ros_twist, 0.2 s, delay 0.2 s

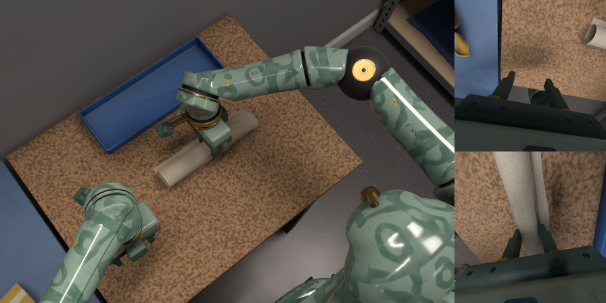R 554 0 33, -17 -2 -99, 99 2 -17, 36. L 442 257 133, -8 0 -100, 2 -100 0, 61. Base. Camera 232 274 1138, 24 -25 -94, -59 -81 6

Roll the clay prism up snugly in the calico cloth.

right_twist: {linear: {x: 0.000, y: 0.004, z: 0.000}, angular: {x: 0.03, y: 0.22, z: 0.01}}
right_gripper: {position: 0.028}
left_twist: {linear: {x: 0.000, y: 0.000, z: 0.000}, angular: {x: 0.00, y: 0.00, z: 0.00}}
left_gripper: {position: 0.061}
cmd_vel: {linear: {x: 0.000, y: 0.000}, angular: {z: 0.00}}
